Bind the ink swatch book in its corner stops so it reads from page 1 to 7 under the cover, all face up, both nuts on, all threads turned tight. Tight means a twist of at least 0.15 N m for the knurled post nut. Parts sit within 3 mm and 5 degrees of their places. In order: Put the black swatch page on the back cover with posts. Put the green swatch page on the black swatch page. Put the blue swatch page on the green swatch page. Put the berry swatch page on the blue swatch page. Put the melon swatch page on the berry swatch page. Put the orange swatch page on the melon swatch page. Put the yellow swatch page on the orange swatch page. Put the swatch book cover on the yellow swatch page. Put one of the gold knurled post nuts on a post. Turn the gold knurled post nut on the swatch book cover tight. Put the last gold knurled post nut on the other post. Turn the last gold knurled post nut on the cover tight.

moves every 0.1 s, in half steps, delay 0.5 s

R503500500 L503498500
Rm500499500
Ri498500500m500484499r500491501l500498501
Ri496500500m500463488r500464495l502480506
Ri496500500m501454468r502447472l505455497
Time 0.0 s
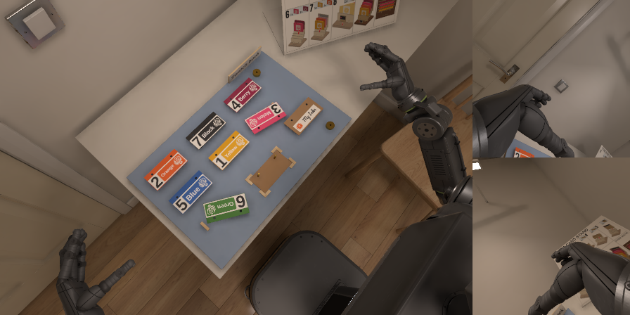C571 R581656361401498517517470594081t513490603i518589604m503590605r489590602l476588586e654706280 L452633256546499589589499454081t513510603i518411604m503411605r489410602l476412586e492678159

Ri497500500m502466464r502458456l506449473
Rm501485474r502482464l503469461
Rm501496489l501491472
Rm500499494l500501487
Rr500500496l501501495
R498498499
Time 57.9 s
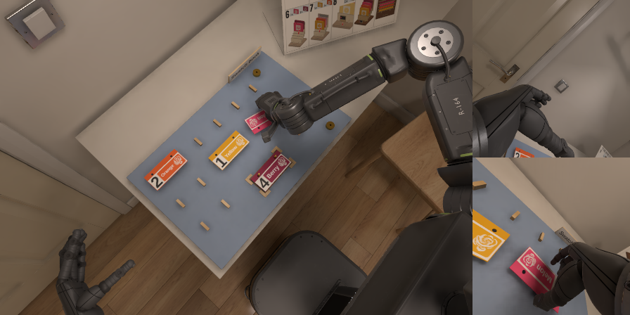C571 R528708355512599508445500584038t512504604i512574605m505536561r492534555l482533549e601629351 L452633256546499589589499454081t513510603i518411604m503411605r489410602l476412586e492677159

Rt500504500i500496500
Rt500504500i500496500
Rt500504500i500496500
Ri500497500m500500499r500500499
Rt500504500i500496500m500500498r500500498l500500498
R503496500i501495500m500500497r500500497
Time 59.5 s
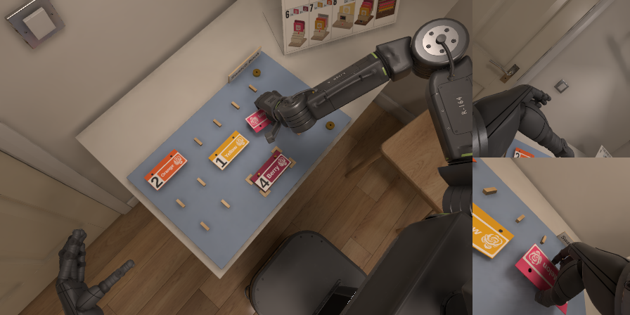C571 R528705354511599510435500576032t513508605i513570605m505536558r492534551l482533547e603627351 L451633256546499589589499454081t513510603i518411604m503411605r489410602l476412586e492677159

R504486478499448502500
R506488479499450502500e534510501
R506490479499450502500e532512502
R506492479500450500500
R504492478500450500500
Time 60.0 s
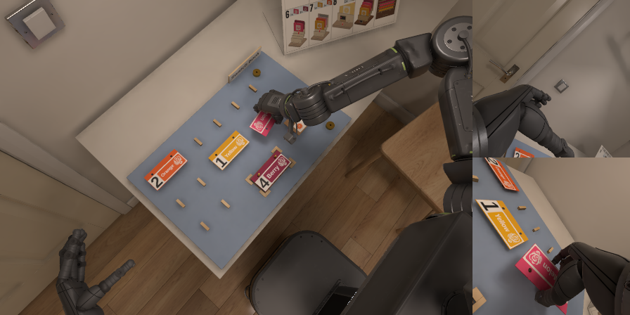C571 R528700350508599513412500548032t513509605i513570605m505536558r492535551l482534547e612627353 L452633256546499589589499454081t513510603i518411604m503411605r489410602l476412586e492677159

R504492478500450500500e511498499
R504494478500450500500e513506500
R506494479500450500500
R505496481500448500500
R505496481500448500500
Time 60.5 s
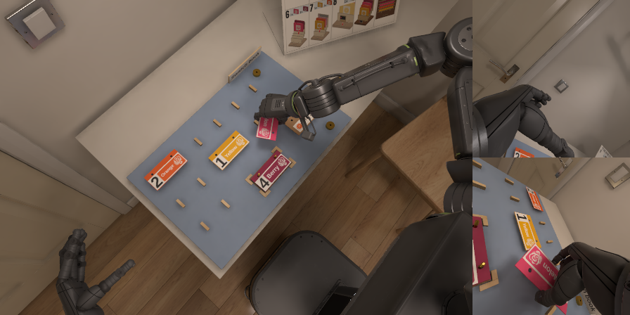C571 R529698346502599515401500514032t513509605i513570605m505536558r492535551l482534547e619628353 L452633256546499589589499454081t513510603i518411604m503411605r489410602l476412586e492677159

R503496480499448502500
R503496480499450502500
R504498478500450500500
R506498479500450500500
R505498481500448500500
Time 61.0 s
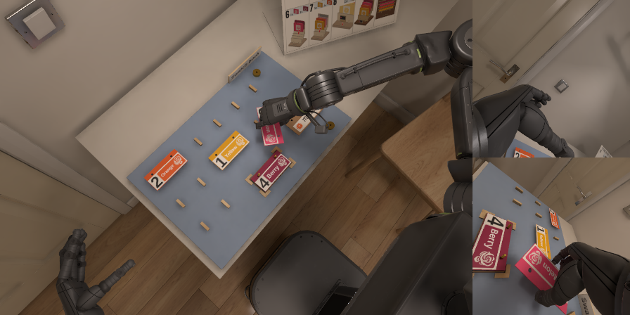C571 R529697342497599515402500479032t513509605i513570605m505536558r492535551l482534547e622628352 L452633256546499589589499454081t513510603i518411604m503411605r489410602l476412586e492677159

R505498481500448500500
R505498481500448500500
R503498480500448500500
R503500480500448500500
R503500480500450500500e469512501
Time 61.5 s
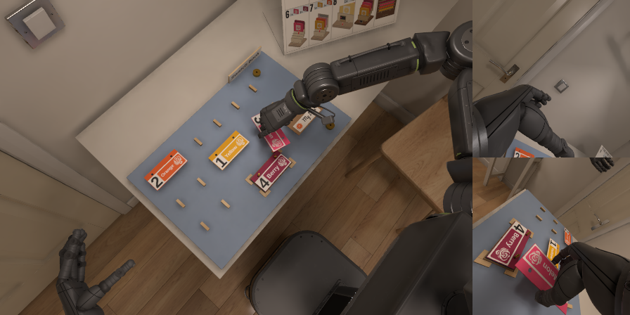C571 R529697338492599513416500446032t513509605i513570605m505536558r492535551l482534547e621630353 L452633256546499589589499454081t513510603i518411604m503411605r489410602l476412586e492677159

R505500481500450500500e472508501
R506498479500450500500e467508500
R505500481500448500500e463508499
R503500480500448500500
R503500480500450500500
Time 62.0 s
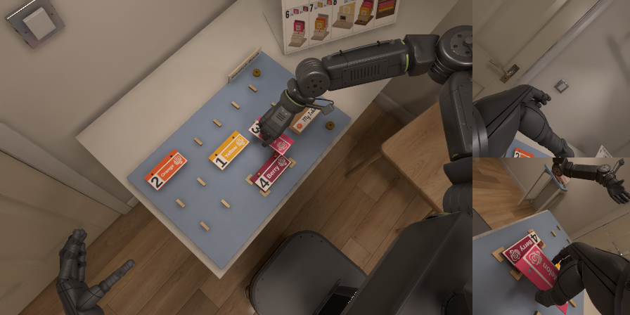C571 R530697334488599509441500419032t513509605i513570605m505536558r492535551l482534547e618634353 L452633256546499589589499454081t513510603i518411604m503411605r489410602l476412586e492677159

R503500480500450500500
R504500478500450500500e458500496
R504502478500450500500e456496494
R504502478500450500500e455496493
R504502478500450500500e453498492
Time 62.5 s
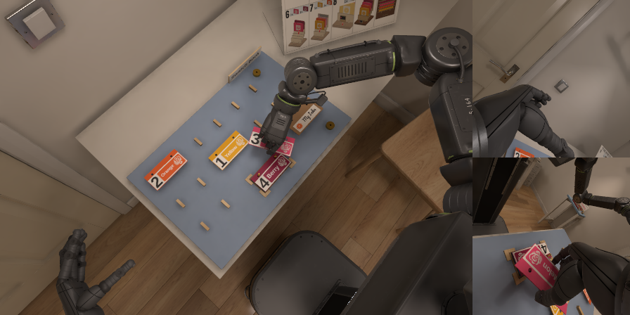C571 R530697330486599504474500404032t513509605i513570605m505536558r492535551l482534547e612636353 L452633256546499589589499454081t513510603i518411604m503411605r489410602l476412586e492677159

R503502477500448500500e450490489
R503504477500448500500e445474486
R503504477500450500500e444474485
R504506475500450500500e448472483
R504508475500450500500e443470479
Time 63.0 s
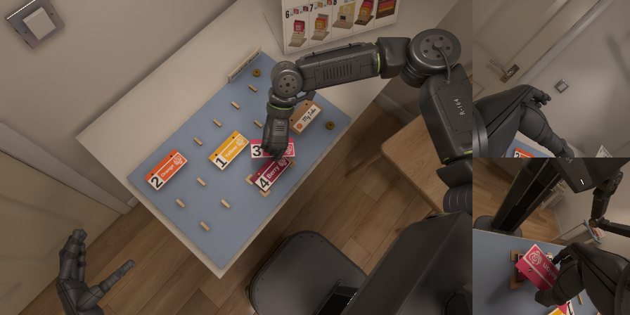C571 R530697325485599499509500400032t513509605i513570605m505536558r492535551l482534547e604636353 L452633256546499589589499454081t513510603i518411604m503411605r489410602l476412586e492677159

R505510474500450500500e444474477
R504514475501450498500e444476475
R504518475501452498500e445480473
R504528478500460500500e450492477
R504534485500470500500e461506482
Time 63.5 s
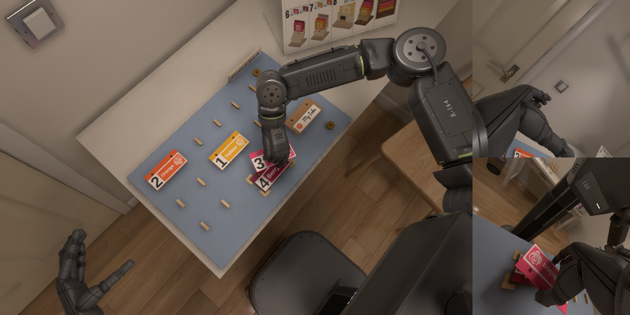C571 R531698320486599493544500410032t513509605i513570605m505536558r492535551l482534547e594632350 L451633256546499589589499454081t513510603i518411604m503411605r489410602l476412586e492677159

R505528491500482500500
hold
hold
hold
hold
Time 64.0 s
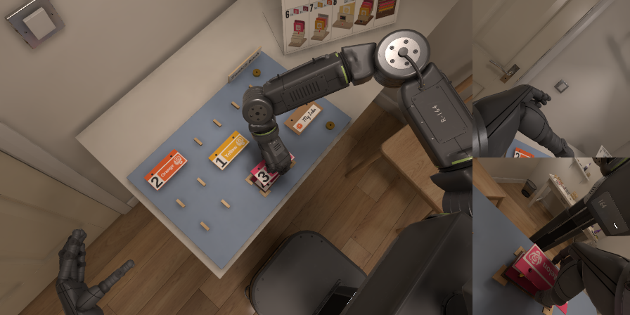C571 R531702315490599489571500429032t513509605i513570605m505536558r492535551l482534547e583628345 L451633256546499589589499454081t513510603i518411604m503411605r489410602l476412586e492677159

R503502500500500503500
R504504501501498506500
R504506501
R503508502
R502510501
R502512501
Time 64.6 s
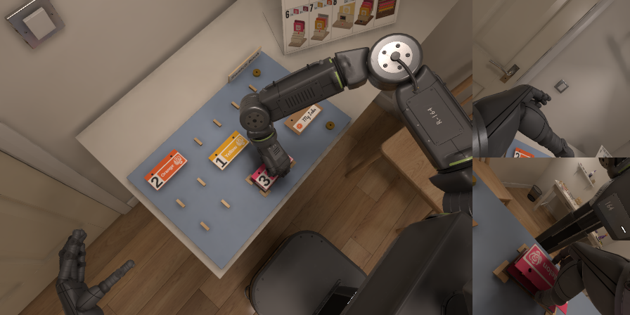C571 R531705314490599489575500433032t513509605i513570605m505536558r492535551l482534547e581629344 L451633256546499589589499454081t513510603i518411604m503411605r489410602l476412586e492677159

hold
R503504500
hold
hold
R504502501495500506500
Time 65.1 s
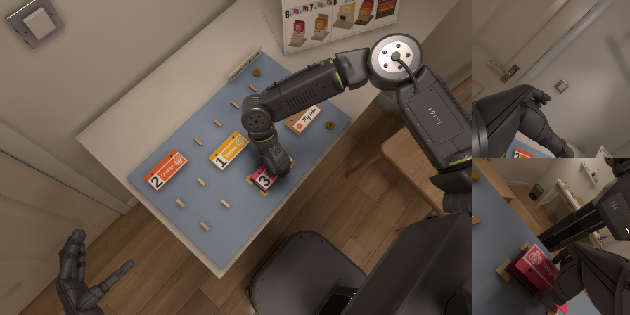C571 R531707315488599489575502434032t513509605i513570605m505536558r492535551l482534547e581630344 L451633256546499589589499454081t513510603i518411604m503411605r489410602l476412586e492677159

R505506504490500513500
R505510504
R503512502494500508500
R503510500
Rt500503500
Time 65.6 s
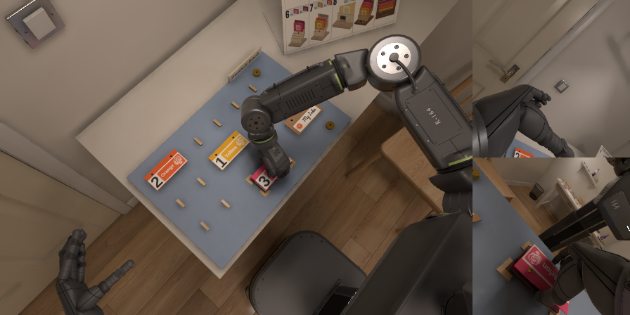C571 R531708315488599489575502434032t513509605i513570605m505536558r492535551l482534547e581630344 L451633256546499589589499454081t513510603i518411604m503411605r489410602l476412586e492677159

Rt500501500i500499500
R502504501t500499500i501500500
Rt500499500i500501500
Rt500498500i500501500
Rt500497500i500502500
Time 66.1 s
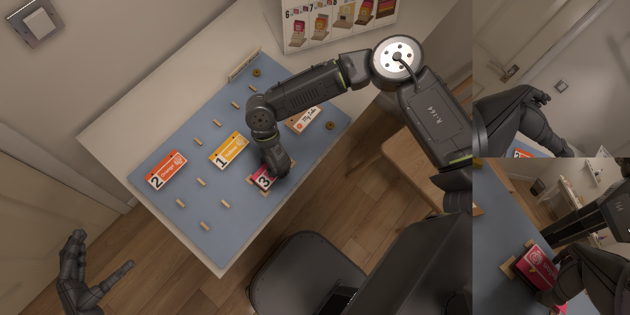C571 R531710315483597484575503434032t513509605i512570605m505536558r492535551l482534547e584632346 L452633256546499589589499454081t513510603i518411604m503411605r489410602l476412586e492677159

R503498500t500497500i500503500
hold
R503494500500502500500t500498500i500503500m500500502r500500502l500500501
R500476500500508500500t500497500m500500503r500499502l500499502e501480498
R496456499501514498500i500502500m500500503r500499503l501499502
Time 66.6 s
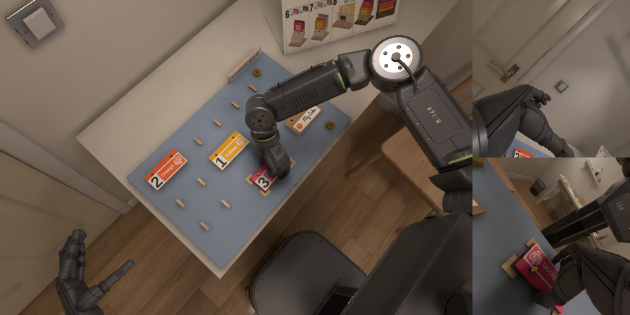C571 R531710315483597485575503434035t512506605i513572605m505536558r492535551l482534547e584633346 L451633256546499589589499454081t513510603i518411604m503411605r489410602l476412586e492677159

R486444499502526497500m500500502r500500502l501499502
R475444496504538495500m500500502r500500502
R464454498505546494500l500500501
R458462498505550494500
R457474497503550492500e485486491
R457480497503550492500
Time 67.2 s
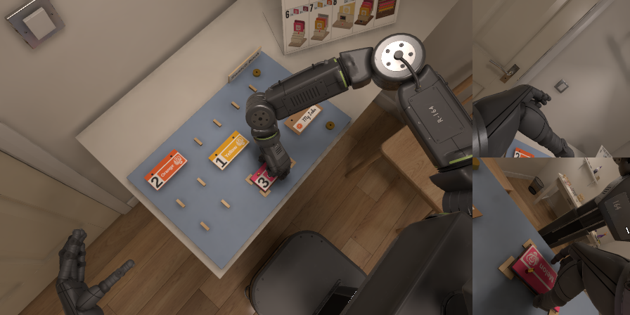C571 R531707315482597485573503431042t512502605i513577605m505536561r492534553l482533548e584631346 L451633256546499589589499454081t513510603i518411604m503411605r489410602l476412586e492677159

R457486497503550492500e486504495
R458490498503550492500
R458494498500550493500
R460496500500550493500e493520500
R460498500500550493500e494524501
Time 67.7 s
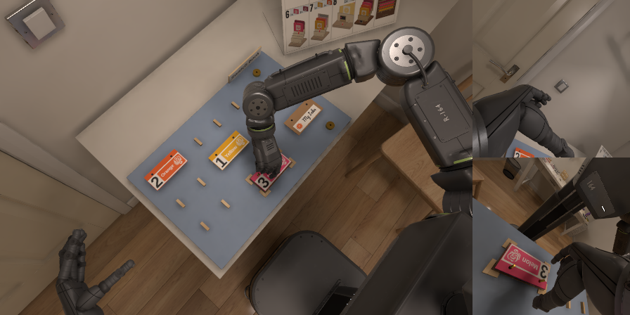C571 R523698315484598494549503413043t512501605i512577605m505536562r492534555l482533550e584626345 L451633256546499589589499454081t513510603i518411604m503411605r489410602l476412586e492677159

R461498498500550493500e496528502
R463498499500550493500e496516499
R463498499498550493500e491506495
R463498499498550493500
R464498500498550493500
